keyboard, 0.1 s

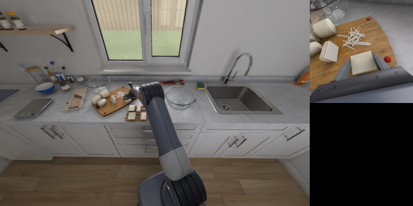R -242 609 743, -51 69 51, 70 -1 71, 69. Base. Camera 1560, 0 67 74, 100 0 0

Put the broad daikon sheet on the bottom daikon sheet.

> z15
